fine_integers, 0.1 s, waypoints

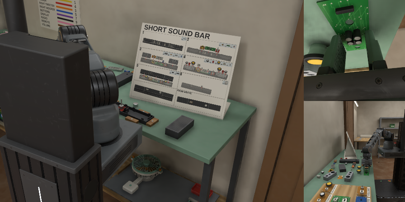R 456 537 22, 6 33 -94, -98 18 0, 33. Base. Camera -670 -526 695, 81 37 -46, 43 -90 4
45633,53701,2152,-18367,21926,3164,3261,0,0,0

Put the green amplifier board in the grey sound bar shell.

45453,53614,1952,-18395,21929,3081,0,0,0,0
